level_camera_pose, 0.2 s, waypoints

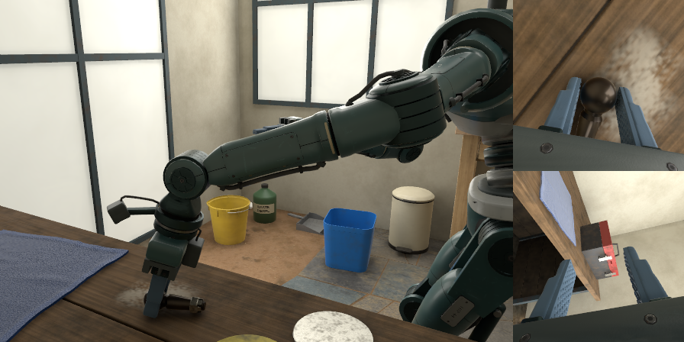R 5 218 989, -85 0 -52, -1 -100 0, 52. L -155 364 563, -30 95 0, 4 1 100, 37. Camera 382, 0 28 96, 100 1 0
R501554497415500448499400500052 L461591391470595500504501600037

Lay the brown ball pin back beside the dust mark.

R501554497415500448499400501052 L461591391471596500504501600050
